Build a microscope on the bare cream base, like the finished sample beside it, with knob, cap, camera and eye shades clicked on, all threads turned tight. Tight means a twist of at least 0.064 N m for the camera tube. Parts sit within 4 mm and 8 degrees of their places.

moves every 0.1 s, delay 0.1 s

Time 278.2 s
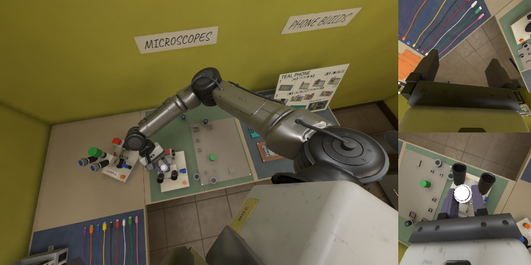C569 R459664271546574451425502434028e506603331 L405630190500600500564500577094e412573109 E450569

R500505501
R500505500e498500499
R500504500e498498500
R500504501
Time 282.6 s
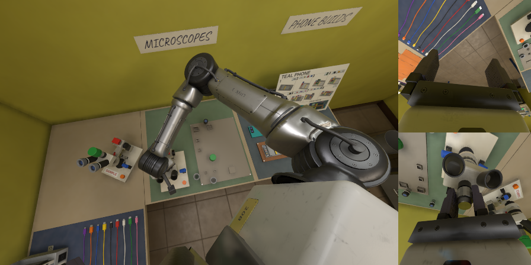C569 R460667271499600505425502434029e501591333 L405630190500600500564500577094e412573109 E450569

R500500500500530501500
R500500500500545502500
R500500500500554503500
R500500500500558503500
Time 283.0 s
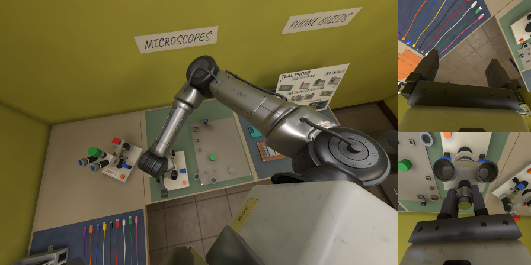C569 R460667271499600505403500477029e504597333 L405630190500600500564500577094e412573109 E450569

R500500500499559503500e511519499
R500500500499559503500
R500500500500559503500
R500500500500559503500
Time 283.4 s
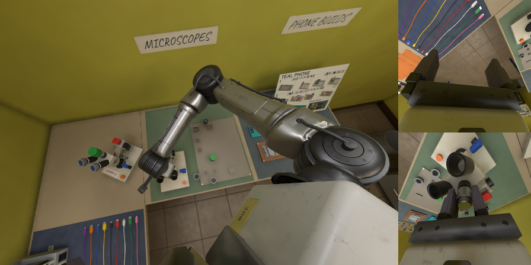C569 R460667271499600505420496559029e509606332 L405630190500600500564500577094e412573109 E450569

R500500500499559503500
R500500501499559503500e511521495
R500500500500559503500
R500500500500559503500
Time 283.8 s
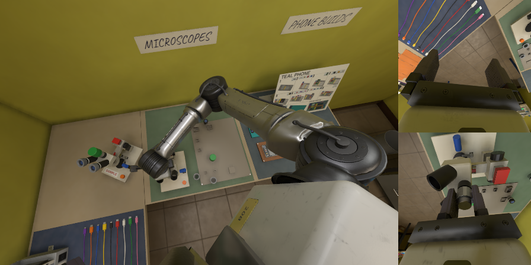C569 R460667271499600505493495600029e514615330 L405630190500600500564500577094e412573109 E450569

R500500500500559503500
R500500500499559503500e511521489
R500500500500559503500
R500500500500559503500
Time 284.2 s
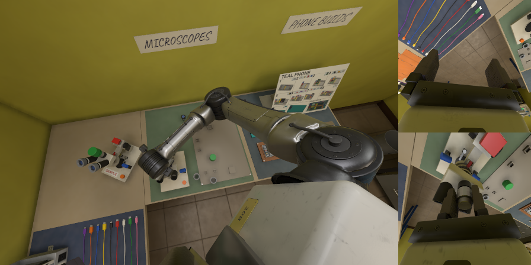C569 R460667271499600505572497569029e519625325 L405630190500600500564500577094e412573109 E450569

R500500500500559503500
R500500500499559503500e511522483
R500500500499559503500
R500500500500559503500
